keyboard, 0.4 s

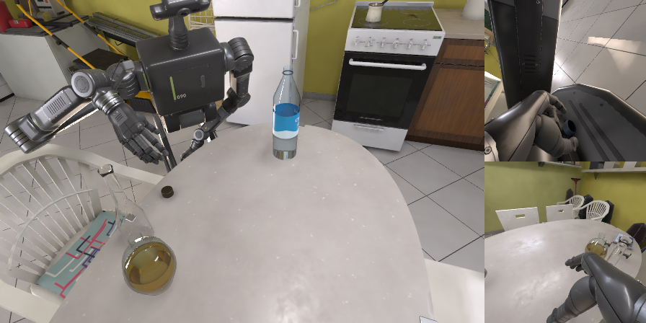R -258 449 621, 49 85 20, 37 1 -93, 96, tips 15 -12 123, 21 104 125, 4 106 125, -13 106 121, -27 102 103. L -375 1077 1221, 6 98 -17, 95 -1 30, 33, tips 15 -14 124, 15 -80 126, 6 -44 74, -10 -40 67, -21 -39 60. Camera 1376, -4 65 76, 100 7 0

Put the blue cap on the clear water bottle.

R> x1 L> a2 f17 s10 k5 q2 l2 x1
